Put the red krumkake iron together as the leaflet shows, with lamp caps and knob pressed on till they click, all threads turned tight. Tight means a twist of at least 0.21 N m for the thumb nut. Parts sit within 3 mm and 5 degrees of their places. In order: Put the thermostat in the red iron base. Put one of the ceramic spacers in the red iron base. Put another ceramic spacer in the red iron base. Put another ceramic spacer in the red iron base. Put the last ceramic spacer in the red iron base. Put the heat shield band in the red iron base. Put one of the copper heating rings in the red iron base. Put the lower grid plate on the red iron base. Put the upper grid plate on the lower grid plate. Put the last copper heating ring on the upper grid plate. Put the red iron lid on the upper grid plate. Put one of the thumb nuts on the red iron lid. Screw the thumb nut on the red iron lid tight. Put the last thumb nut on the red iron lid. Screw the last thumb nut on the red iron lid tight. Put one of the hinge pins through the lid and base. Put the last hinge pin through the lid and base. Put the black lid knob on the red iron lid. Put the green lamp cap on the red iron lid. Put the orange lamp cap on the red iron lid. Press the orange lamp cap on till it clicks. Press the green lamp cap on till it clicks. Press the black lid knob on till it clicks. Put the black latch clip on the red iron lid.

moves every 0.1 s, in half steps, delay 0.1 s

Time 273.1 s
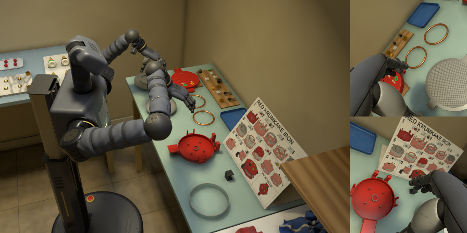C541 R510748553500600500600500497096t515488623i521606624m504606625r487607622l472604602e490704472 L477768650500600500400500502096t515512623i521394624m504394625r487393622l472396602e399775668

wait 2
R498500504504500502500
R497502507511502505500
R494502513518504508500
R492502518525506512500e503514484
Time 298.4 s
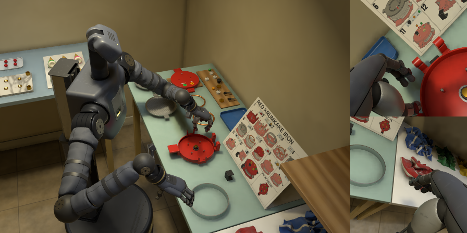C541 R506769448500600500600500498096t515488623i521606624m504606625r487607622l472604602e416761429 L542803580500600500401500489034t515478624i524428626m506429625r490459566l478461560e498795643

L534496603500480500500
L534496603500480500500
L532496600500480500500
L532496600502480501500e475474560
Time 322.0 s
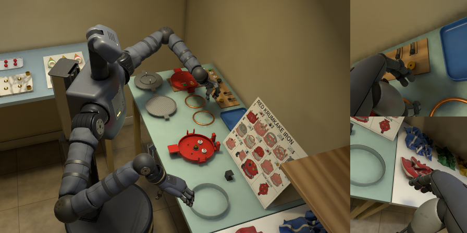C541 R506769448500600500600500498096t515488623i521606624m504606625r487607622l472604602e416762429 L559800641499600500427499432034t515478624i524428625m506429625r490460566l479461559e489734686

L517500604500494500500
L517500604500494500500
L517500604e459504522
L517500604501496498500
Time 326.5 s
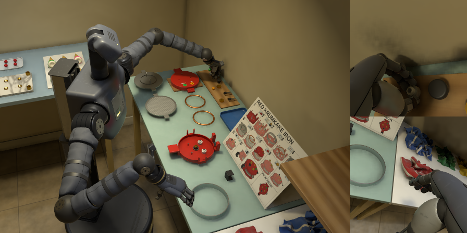C541 R506769448500600500600500498096t515488623i521606624m504606625r487607622l472604602e416762429 L571816712500600500435500424016t515469624i524437625m506439625r491460559l479460553e478740693

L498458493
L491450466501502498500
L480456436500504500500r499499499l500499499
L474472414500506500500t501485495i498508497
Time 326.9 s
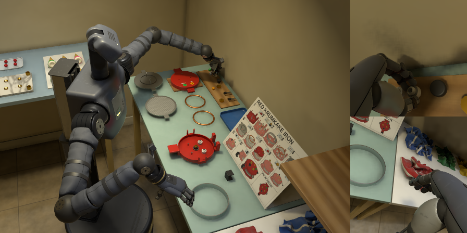C541 R506769448500600500600500498096t515488623i521606624m504606625r487607622l472604602e416762429 L569807705500600500434500425011t515466624i524438625m506442624r490459557l479459552e474739695

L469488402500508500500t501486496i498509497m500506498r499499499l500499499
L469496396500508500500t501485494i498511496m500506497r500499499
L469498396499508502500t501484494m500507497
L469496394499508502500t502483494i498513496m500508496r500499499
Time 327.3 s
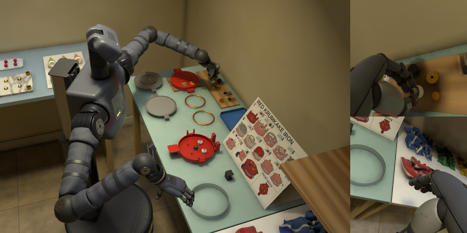C541 R506769448500600500600500498096t515488623i521606624m504606625r487607622l472604602e416762429 L562805683501600501430501428003t515460622i523441624m506444623r490458556l478458551e471740696

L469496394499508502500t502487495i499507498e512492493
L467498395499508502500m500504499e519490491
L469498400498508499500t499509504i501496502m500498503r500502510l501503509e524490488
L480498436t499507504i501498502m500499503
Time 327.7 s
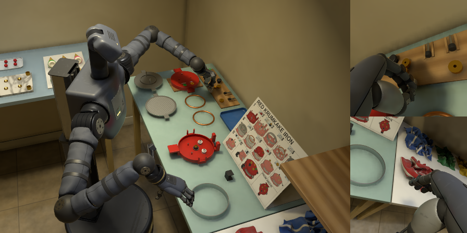C541 R506769448500600500600500498096t515488623i521606624m504606625r487607622l472604602e416762429 L555804661501600500426501433000t516455620i523445623m506447623r490458558l478459552e475738694

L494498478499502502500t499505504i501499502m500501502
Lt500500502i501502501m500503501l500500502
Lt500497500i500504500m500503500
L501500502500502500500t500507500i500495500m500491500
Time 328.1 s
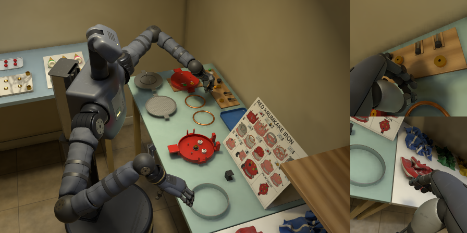C541 R506769448500600500600500498096t515488623i521606624m504606625r487607622l472604602e416762429 L554804658500600500425500433000t515460624i524444626m506448625r490460566l479461560e476738694

L502500509500510500500t500516500i500486500m500482500
L505500518500518500500t500517500i500484500m500481500
L511500528500526500500t500512500m500488500
L513502535500532500500
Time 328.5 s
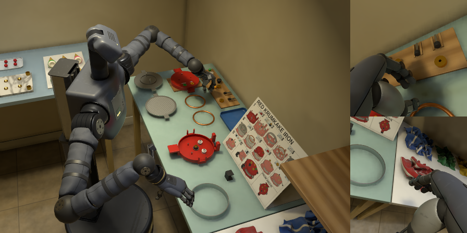C541 R506769447500600500600500498096t515488623i521606624m504606625r487607622l472604602e416762429 L555804660500600500420500441028t515474624i524431625m506431625r490460566l479461560e474738695

L515502537500536500500
L515502537498536499500
L514502539498536499500
L514502539500536500500
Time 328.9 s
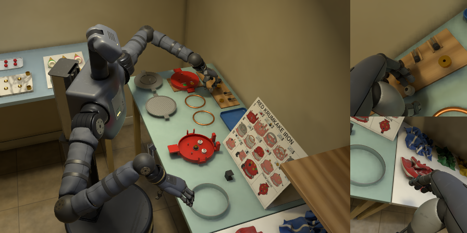C541 R506769448500600500600500498096t515488623i521606624m504606625r487607622l472604602e416762429 L559804668500600500407500463034t515478624i524429625m506429625r490460566l479461560e467740698

L513502537500536500500
L512500530500532500500
L510500524501522498500
L506500516501514498500
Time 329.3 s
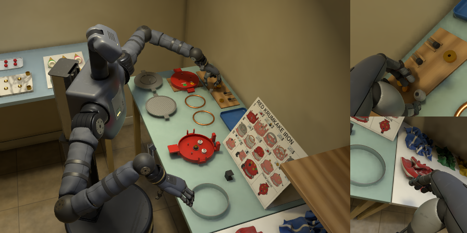C541 R506769448500600500600500498096t515488623i521606624m504606625r487607622l472604602e416762429 L562805676499600500401499487034t515478624i524429625m506429625r490460566l479461560e463741699

hold
L499500502500502500500
L500500500
hold
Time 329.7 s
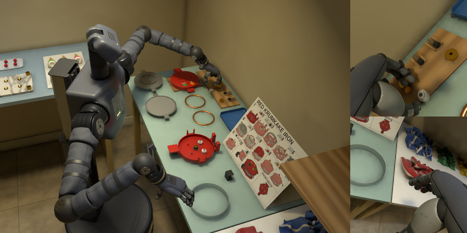C541 R506769448500600500600500498096t515488623i521606624m504606625r487607622l472604602e416762429 L562805677500600500400500492034t515478624i524429625m506429625r490460566l479461560e462741699

L501504498
L501518498
L500532500
L502540501
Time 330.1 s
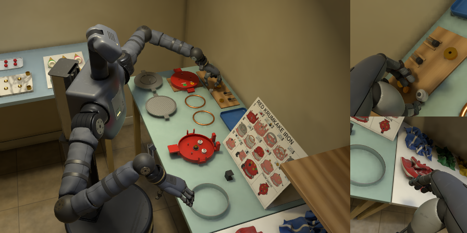C541 R506769448500600500600500498096t515488623i521606624m504606625r487607622l472604602e416762429 L562808677500600500400500492034t515478624i524429625m506429625r490460566l479461560e463741699

L502540501
L500534500
L498524499
hold
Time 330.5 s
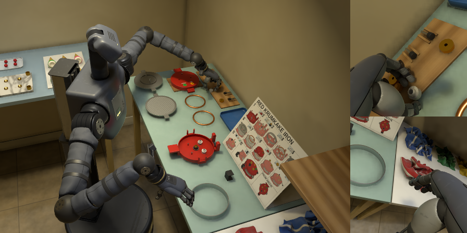C541 R506769448500600500600500498096t515488623i521606624m504606625r487607622l472604602e416762429 L562815677500600500400500492034t515478624i524429625m506429625r490460566l479461560e465741698

L500502500
Lt500498500i500502500m500501500
Lt500495500i500505500m500505500
Lt500495500i500505500
Lt500495500i500505500m500505500
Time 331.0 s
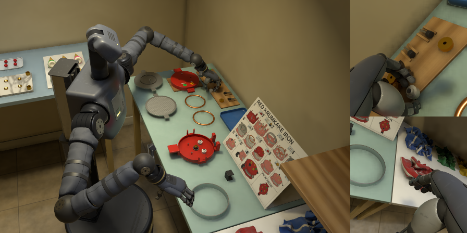C541 R506769448500600500600500498096t515488623i521606624m504606625r487607622l472604602e416762429 L562816677500600500400500492026t515474624i524433625m506432625r490460566l479461560e465741698

Lt500496500i500505500m500505500
Lt500496500i500505500m500505500
Lt500496500i500505500m500505500
Lt500499500i500502500m500501500
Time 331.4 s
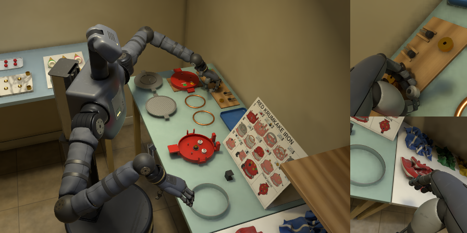C541 R506769448500600500600500498096t515488623i521606624m504606625r487607622l472604602e416762429 L562816677500600500400500492019t515471625i524437626m506437626r490460566l479461560e465741698

Lt501491497i499504498m500503498r500500499l500500499
Lt502483494i499507497m500507496r500500497l500500497
Lt502478492i498510496m499510495l501500497
Lt502480493m499509496r500500497
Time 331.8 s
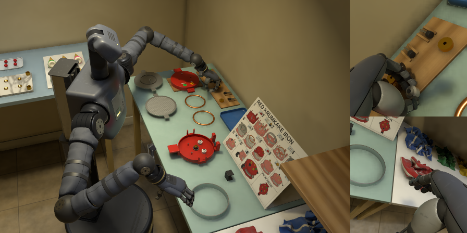C541 R506769448500600500600500498096t515488623i521606624m504606625r487607622l472604602e416762429 L562816677500600500400500492016t515469624i524438625m506437625r490460564l478461558e465741698

Lr500500497l501499497
Lt502481494i498511497m500509497
Lr500500497
Lr500499497l500500498
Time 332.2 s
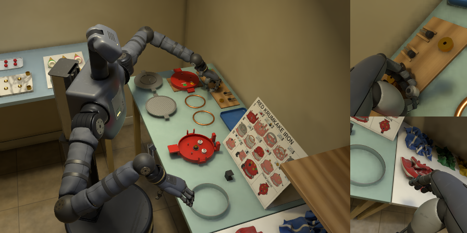C541 R506769448500600500600500498096t515488623i521606624m504606625r487607622l472604602e416762429 L562816677500600500400500492015t515468624i524438625m506438625r490460560l479460554e465741698

L500484500
L501462498r500499497l500500498
L492450477
L481454447500498500500
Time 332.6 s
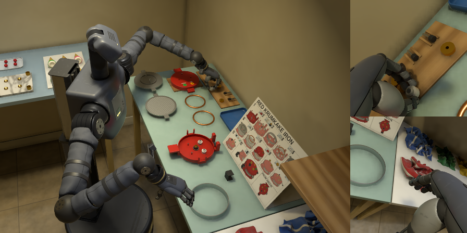C541 R506769448500600500600500498096t515488623i521606624m504606625r487607622l472604602e416762429 L562811676500600500400500491015t515469624i524438626m506438625r490459557l479460552e464741698

L474466420500494500500r499499499l500499499
L468482404500492500500
L466494397499494502500
L467496395499494502500
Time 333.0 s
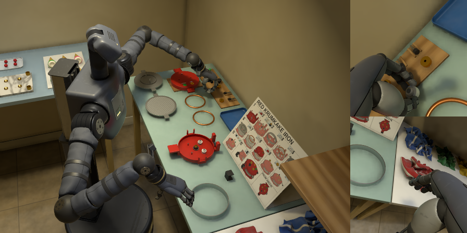C541 R506769448500600500600500498096t515488623i521606624m504606625r487607622l472604602e416762429 L556805659500600500401500487015t515469624i524438626m506438625r490458556l478459551e464741698

Re498500499 L467496395500494500500e548486484
L467496395500494500500
L466492397500492500500
L464496397499492502500
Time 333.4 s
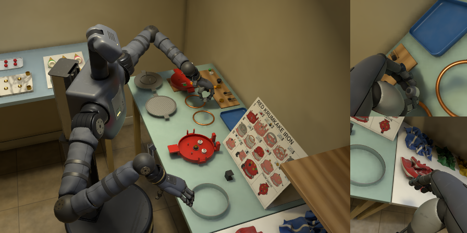C541 R506769448500600500600500498096t515488623i521606624m504606625r487607622l472604602e416762429 L549804636500600500401500483015t515469624i524438626m506438625r490458556l478459551e473738695

L467496395499494502500e581482456
L467496395500494500500e589482442
L466494397500494500500e590480431
L467494395499494502500
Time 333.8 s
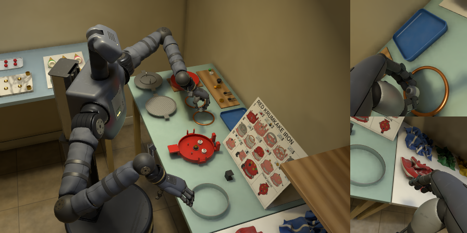C541 R506769448500600500600500498096t515488623i521606624m504606625r487607622l472604602e416762429 L541803614501600500402501478015t515469624i524438626m506438625r490458556l478459551e490735685

L467494395499492502500
L466496397500492500500
L466496397500494500500e575492388
L466494397500494500500
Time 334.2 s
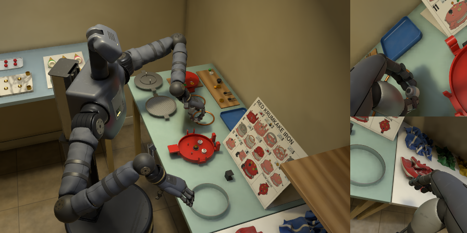C541 R506769448500600500600500498096t515488623i521606624m504606625r487607622l472604602e416762429 L533802589500600500404500472015t515469624i524438626m506438625r490458556l478459551e513733660

L467492395500494500500
L466496397499494502500
L469512410499494502500e530516390
L475534431e520524414
